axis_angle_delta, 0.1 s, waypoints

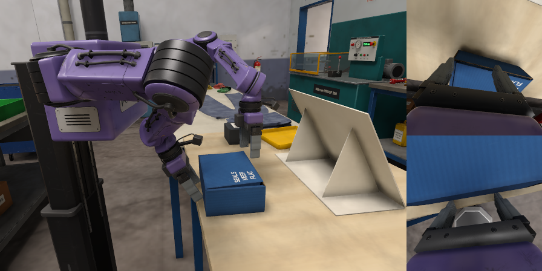R 321 -84 23, 48 7 -88, 14 -99 1, 88. L 488 11 110, 0 -1 -100, 24 -97 1, 88. Base. Camera 397 -770 413, -7 95 -31, 100 6 -4

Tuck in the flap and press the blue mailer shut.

right position: -0.1 -0.1 -0.1; rotation: 0.18 -0.98 0.01 3.7
left position: 0.0 0.6 -1.7; rotation: 0.53 -0.70 0.48 0.5
base: 0.0 0.0 0.0
